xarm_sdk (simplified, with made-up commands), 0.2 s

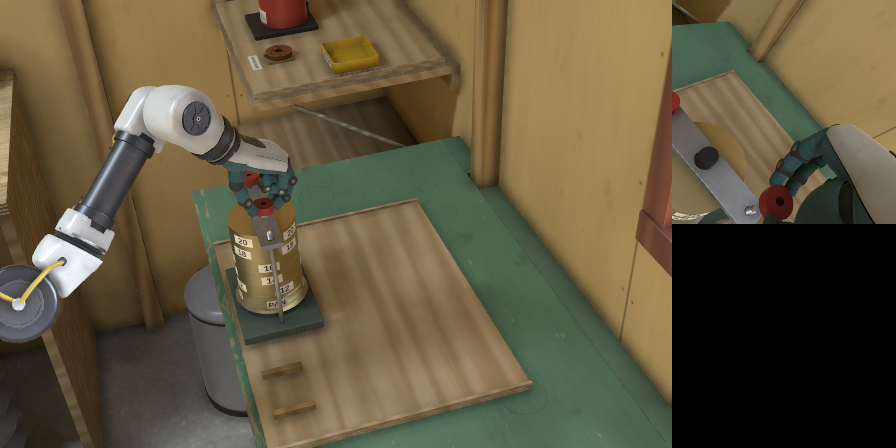R 506 -415 1075, 0 0 -100, 98 -18 0, 22, tips 14 27 124, 24 64 125, 6 63 125, -10 43 56, -22 41 51. Base. Camera -99 -1299 1820, 51 61 -60, 73 -68 -7
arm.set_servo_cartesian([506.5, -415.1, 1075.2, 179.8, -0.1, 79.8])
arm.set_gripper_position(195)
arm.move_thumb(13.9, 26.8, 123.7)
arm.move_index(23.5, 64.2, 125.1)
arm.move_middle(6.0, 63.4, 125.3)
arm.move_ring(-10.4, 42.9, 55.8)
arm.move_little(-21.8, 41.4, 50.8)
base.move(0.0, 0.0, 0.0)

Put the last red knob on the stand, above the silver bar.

arm.set_servo_cartesian([506.8, -415.3, 1074.3, 179.9, -0.1, 88.3])
arm.set_gripper_position(66)
arm.move_thumb(15.2, 41.9, 119.6)
arm.move_index(22.4, 56.8, 123.1)
arm.move_middle(5.6, 55.6, 122.3)
arm.move_ring(-10.6, 43.2, 55.6)
arm.move_little(-21.4, 41.4, 50.8)
base.move(-0.2, 0.1, 0.0)
